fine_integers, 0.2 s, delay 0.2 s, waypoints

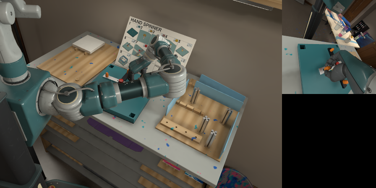R 457 -310 967, 1 0 -100, -51 86 -1, 8, tips 15 34 124, 24 57 126, 6 56 126, -11 43 56, -22 42 51. Base. Camera -406 -443 1708, 72 9 -68, 20 -98 9
45699,-31013,96723,-8283,30223,-85,762,1549,3430,12378,2359,5745,12577,624,5639,12558,-1053,4264,5559,-2207,4207,5089,0,0,0

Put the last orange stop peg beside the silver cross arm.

45747,-30972,96224,-8276,30230,-85,0,1632,4430,12075,2216,5069,12355,602,5103,12332,-984,4217,5577,-2138,4123,5120,-24,-63,-8
